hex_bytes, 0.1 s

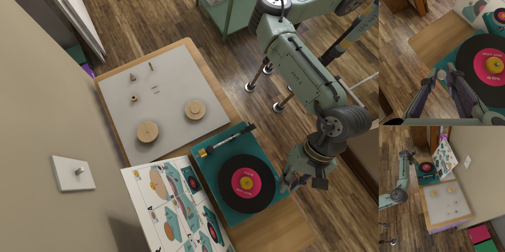R 271 588 -5, -12 86 -50, -97 0 23, 21. Base. Camera 683, -4 96 29, 100 4 0

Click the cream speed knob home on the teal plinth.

81F7F983B800800800FFA800800800
